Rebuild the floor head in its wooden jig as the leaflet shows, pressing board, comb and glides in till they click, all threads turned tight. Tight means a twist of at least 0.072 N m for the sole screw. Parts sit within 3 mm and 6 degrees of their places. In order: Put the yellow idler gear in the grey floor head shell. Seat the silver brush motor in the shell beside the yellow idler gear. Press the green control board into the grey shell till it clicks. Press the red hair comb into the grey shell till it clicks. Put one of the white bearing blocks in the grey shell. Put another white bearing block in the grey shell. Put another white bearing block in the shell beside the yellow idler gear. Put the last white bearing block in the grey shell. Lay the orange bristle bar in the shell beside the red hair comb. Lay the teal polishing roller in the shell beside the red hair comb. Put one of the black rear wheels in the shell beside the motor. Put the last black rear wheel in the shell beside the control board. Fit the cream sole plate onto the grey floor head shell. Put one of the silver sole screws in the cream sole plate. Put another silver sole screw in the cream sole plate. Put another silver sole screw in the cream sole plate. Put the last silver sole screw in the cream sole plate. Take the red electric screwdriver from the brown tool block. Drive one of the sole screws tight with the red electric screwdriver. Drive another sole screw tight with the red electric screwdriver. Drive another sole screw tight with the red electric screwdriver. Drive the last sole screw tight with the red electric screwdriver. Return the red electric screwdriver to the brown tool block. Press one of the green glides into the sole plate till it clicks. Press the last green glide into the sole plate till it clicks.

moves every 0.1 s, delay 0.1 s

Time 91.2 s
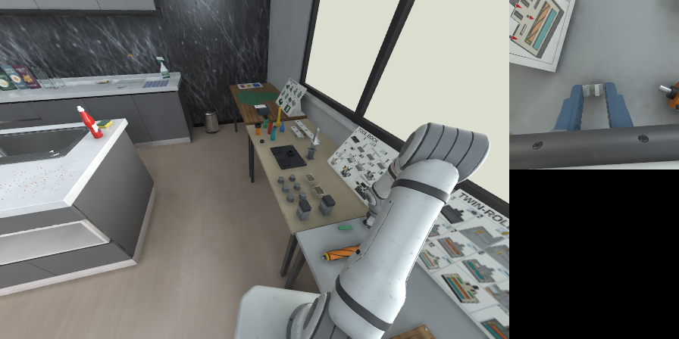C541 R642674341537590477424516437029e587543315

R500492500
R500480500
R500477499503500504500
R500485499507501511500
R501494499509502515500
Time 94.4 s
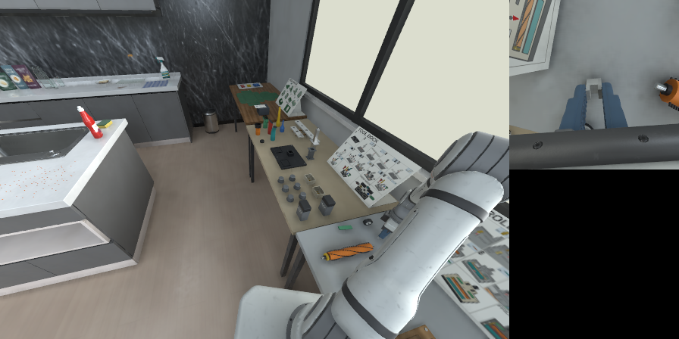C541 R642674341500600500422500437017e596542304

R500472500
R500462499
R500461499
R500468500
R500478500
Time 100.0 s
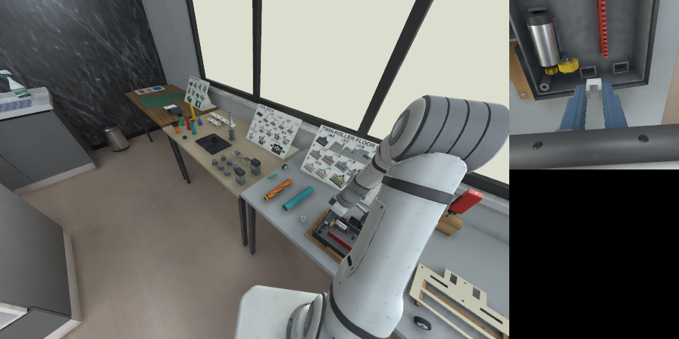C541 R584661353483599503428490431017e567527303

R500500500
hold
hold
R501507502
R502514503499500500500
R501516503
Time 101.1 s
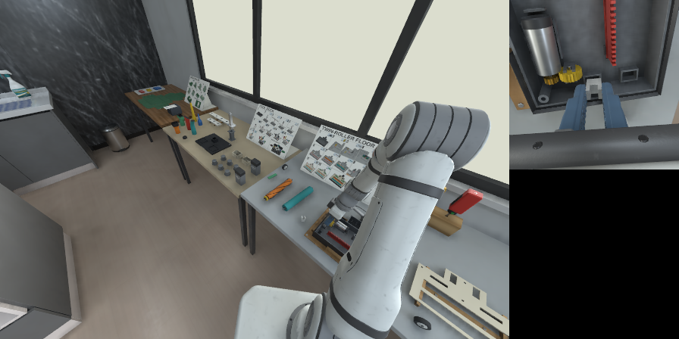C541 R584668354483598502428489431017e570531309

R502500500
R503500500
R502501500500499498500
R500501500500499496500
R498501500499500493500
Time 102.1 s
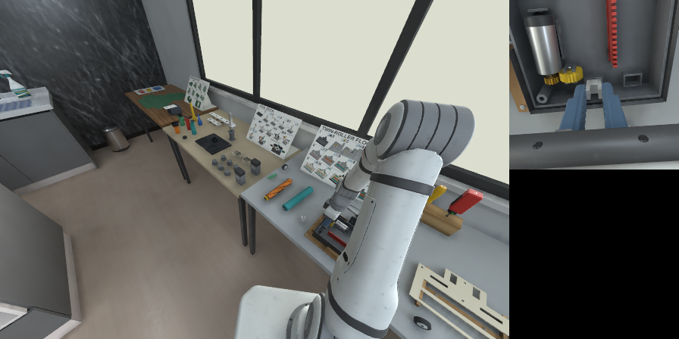C541 R584670354497600500428498431017e566531310

hold
R499502500
R499500500500500500500
hold
hold
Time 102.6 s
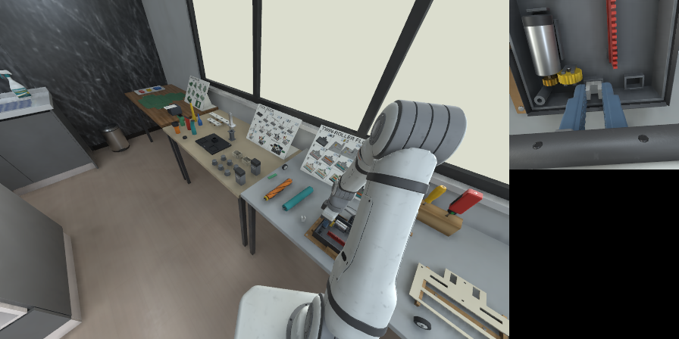C541 R584671354500600500428500431017e565532312

hold
R500500500500500500510
R500500500500500500505
hold
hold
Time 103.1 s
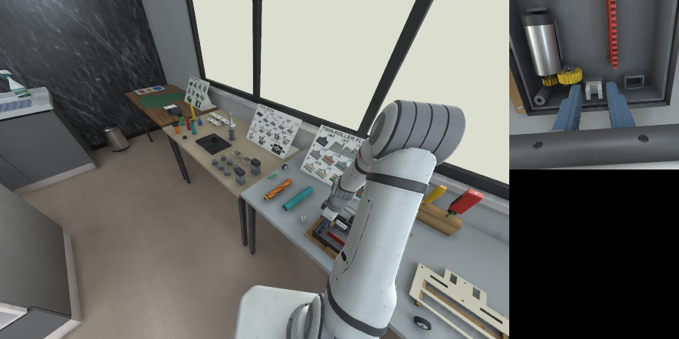C541 R584672354500600500428500431027e565532312

hold
hold
R500498500
R500488500500499500500
R499479500500497500500
R497481501500491500500
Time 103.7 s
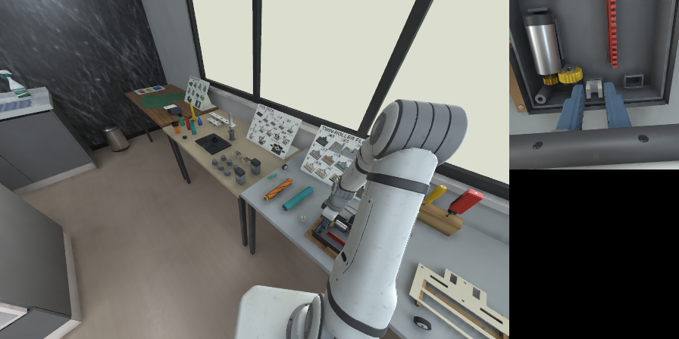C541 R584670354500600500428500430022e564531310

R495489502500485500500
R494496503500482500500
R493499502500482500500
R493499502500482500500
R493499503500482500500
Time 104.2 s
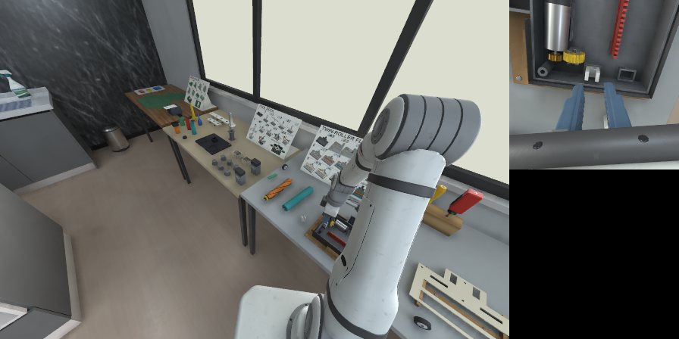C541 R581664355500600500448500415022e561528307

R494500503500481500500
R494500503500481500503
R493500503500482500500
R493499502500482500500
R494499502500482501500
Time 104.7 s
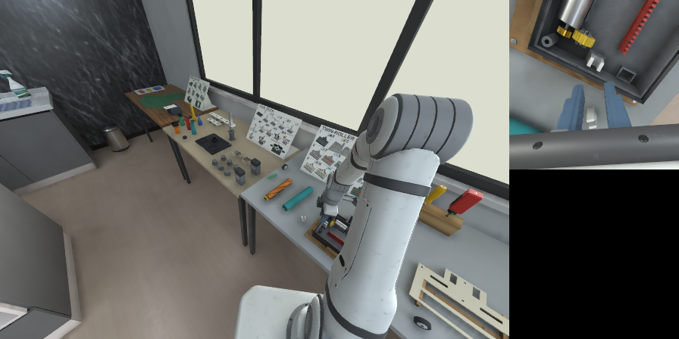C541 R577664357500600500480500402025e559528307

R494499502500482501500
R493500503500482500500
R493500503500481500500
R494500502500481500500
R494499502500482500500
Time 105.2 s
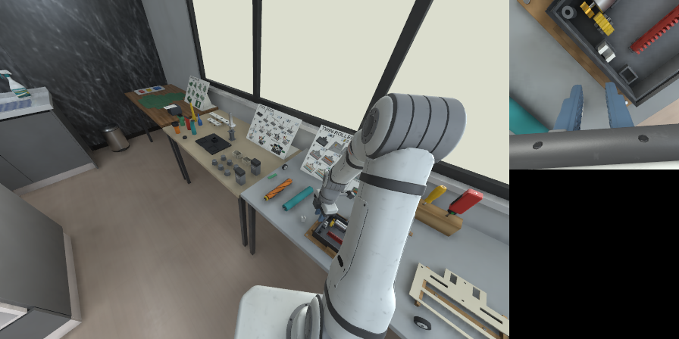C541 R574664358500600500515500401025e558528308

R493499503500482500500
R493499503500482500500
R494500502500482500500
R494499502500482500500
R494499503500482500500
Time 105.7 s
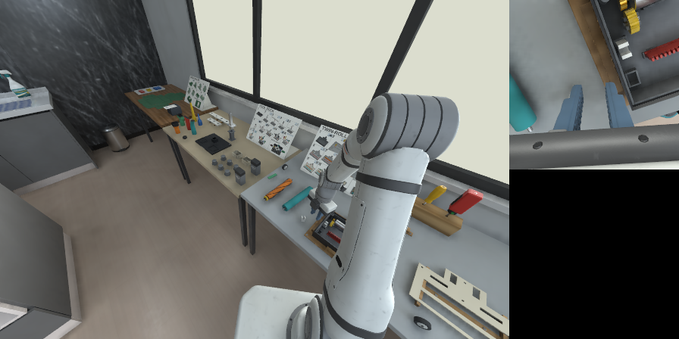C541 R571663359500600500547500412025e556528308

R493500503500482500500
R493500502500481500500
R494499502500481500503
R494499503500482500500
R493500503500482500500
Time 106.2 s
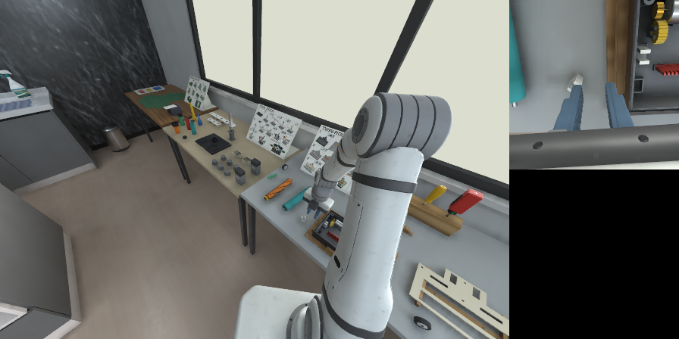C541 R567663361500600500574500433025e554528309

R493500502500482500500
R494499502500482500500
R494499502500482500500
R493500503500482500500
R493500503500481500500
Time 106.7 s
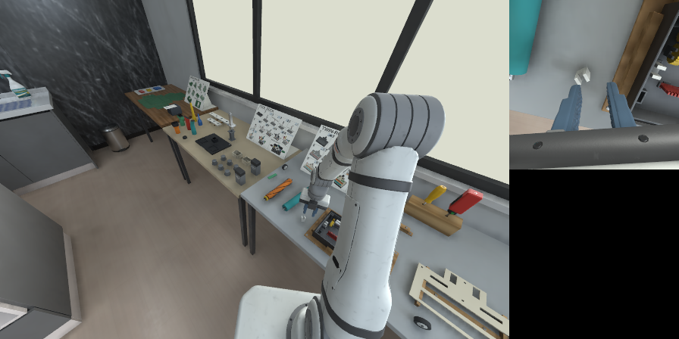C541 R564663362500600500592500461028e552528309

R494500502500482500500
R495502502500484500500
R495505502500486500500
R497510501500491500500
R498512500500496500500
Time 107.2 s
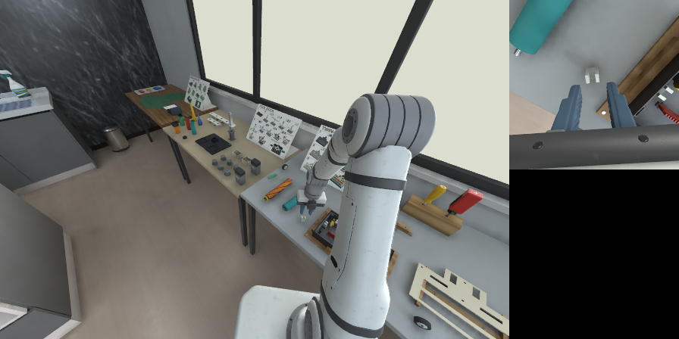C541 R560664363500600500600500492028e551529311

R499509500
R500504500
hold
hold
hold
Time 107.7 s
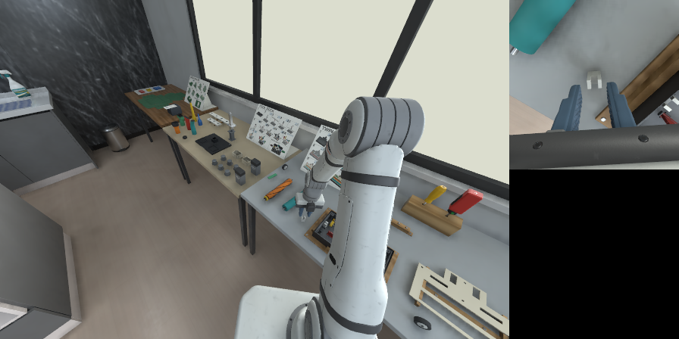C541 R560668364500600500600500495028e551531314

R500508500
R500515499500501500500
R500516499
R500511500
R500506500
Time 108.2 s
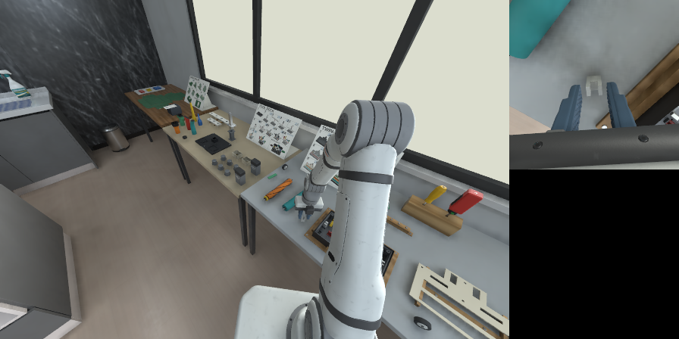C541 R560673363500600500600500494028e552533317

hold
hold
R500499499500500500491
hold
R500500500
R500500500500500500491
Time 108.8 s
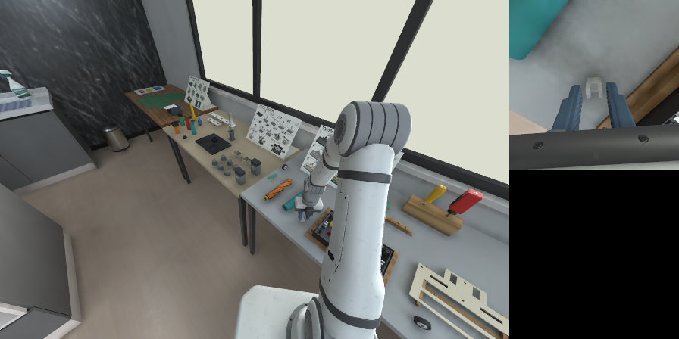C541 R560674363500600500600500494023e552534318

R500500500500500500491
hold
hold
R500500500500500500492
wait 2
R503495497500496501500
R506489493500491502500
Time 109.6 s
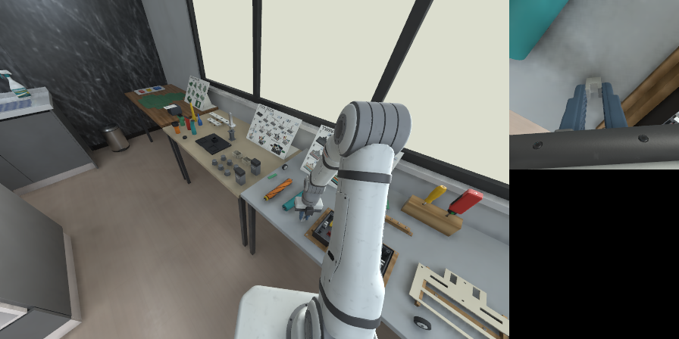C541 R560674363500600500600500495017e552534319

R510484489501486503500
R512482487501483504500
R512480486501482504500
R512480485501481504500
R512479486502481503500
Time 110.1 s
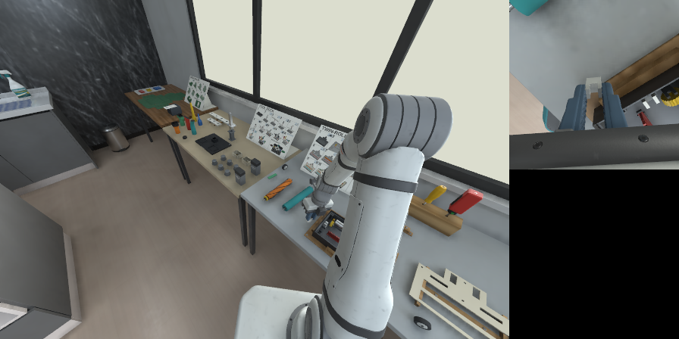C541 R566665357493600501597506523017e555528309

R512480486502481503500
R512480486502481503500
R513482486502482504500
R513487486503482504500
R512495486503482503500
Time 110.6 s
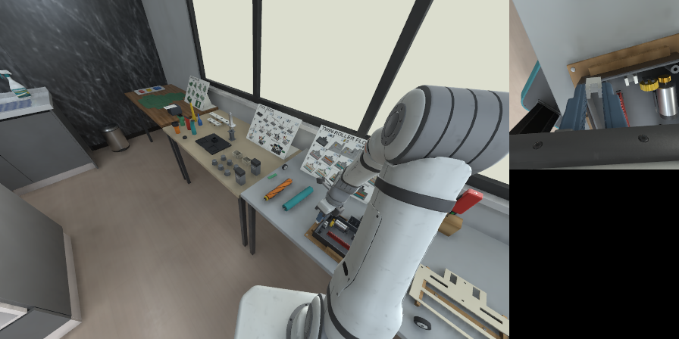C541 R572655349486599502583511555017e558522297

R508513489502486502500
R506528494501491501500
R503530498
R501521499
R500511499
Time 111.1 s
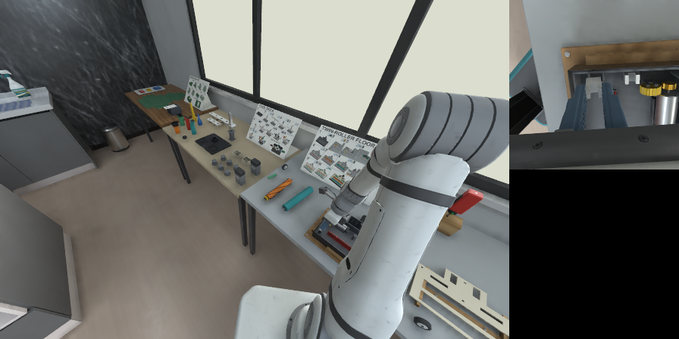C541 R575664345483598502571511570017e563525301

hold
hold
hold
R499504499501500500500
R499508499
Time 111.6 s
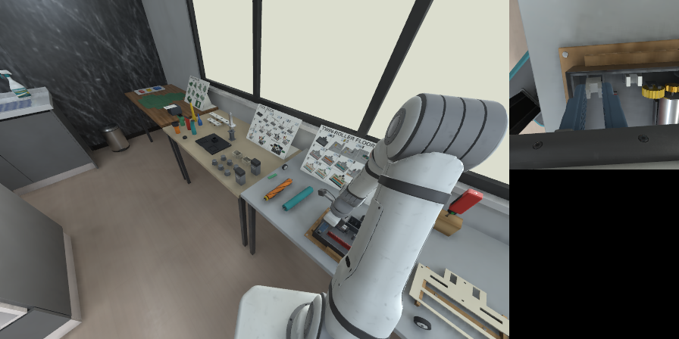C541 R576666345483599502571511570017e565527303

R499508500500499500500
R499504500
R500502500
R501501500
R502501500
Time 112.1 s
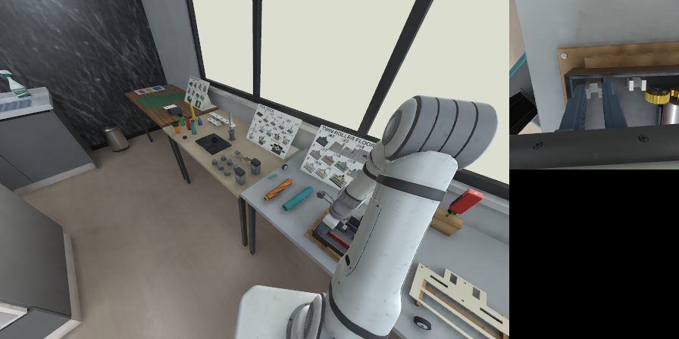C541 R575669345483599502570511570017e566528306

R503501500
R502500500500500498500
R500501500500500496500
R498501500499500494500
R498502500499500492500
